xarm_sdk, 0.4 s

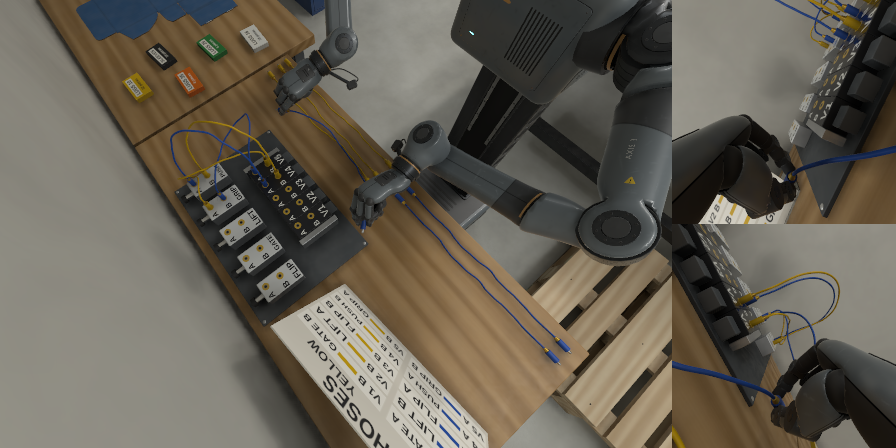R 501 -331 71, 49 -36 -79, 87 23 43, 0, tips 15 36 123, 25 59 125, 6 44 66, -13 41 58. L 545 68 77, 50 35 -79, -86 30 -42, 0, tips 15 -37 123, 25 -58 124, 6 -44 66, -13 -41 58. Base. Camera 729 240 754, -18 -29 -94, -78 62 -5
right.set_servo_cartesian([500.5, -330.7, 70.5, 151.3, 25.4, 91.6])
right.set_gripper_position(0)
right.move_thumb(15.4, 36.3, 123.3)
right.move_index(24.5, 58.7, 124.8)
right.move_middle(5.6, 43.8, 65.6)
right.move_ring(-13.3, 40.7, 58.2)
left.set_servo_cartesian([545.4, 68.0, 77.1, -152.3, 26.6, -95.7])
left.set_gripper_position(0)
left.move_thumb(14.9, -37.2, 122.6)
left.move_index(24.5, -58.4, 123.9)
left.move_middle(5.6, -43.9, 65.6)
left.move_ring(-13.4, -41.3, 57.6)
base.move(0.0, 0.0, 0.0)

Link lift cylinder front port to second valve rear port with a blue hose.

right.set_servo_cartesian([534.1, -354.0, 66.5, 153.8, 10.9, 83.6])
right.move_thumb(18.5, 45.2, 121.3)
right.move_index(23.6, 49.0, 121.0)
right.move_middle(5.6, 44.8, 63.6)
right.move_ring(-13.4, 42.5, 56.0)
left.set_servo_cartesian([537.1, 34.8, 96.2, -155.4, 11.9, -89.9])
left.move_thumb(19.8, -55.8, 115.6)
left.move_index(23.6, -40.7, 115.9)
left.move_middle(5.6, -44.9, 63.6)
left.move_ring(-13.3, -41.5, 57.1)
base.move(0.0, -0.1, 0.0)
